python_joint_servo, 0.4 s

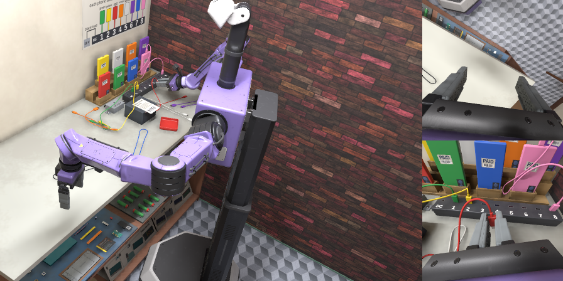R joints 28 104 94 107 -70 44 136, 410 -603 84, 87 -27 -41, -19 -96 22, 15. L joints 148 76 24 108 -53 -93 51, 450 420 199, 0 0 -100, 0 100 0, 94. Torso joints 823. Base. Camera 32 1331 1215, 1 -80 -59, -97 -15 18
right.servo_j([0.487, 1.814, 1.639, 1.862, -1.229, 0.760, 2.370])
right.gripper.move(0.015)
left.servo_j([2.582, 1.321, 0.415, 1.879, -0.929, -1.622, 0.894])
left.gripper.move(0.094)
torso.move(0.823)
base.move(0.000, 0.000, 0.000)

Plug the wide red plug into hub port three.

right.servo_j([0.596, 1.522, 1.635, 1.616, -1.233, 0.944, 2.459])
right.gripper.move(0.000)
left.servo_j([2.586, 1.326, 0.413, 1.881, -0.931, -1.627, 0.895])
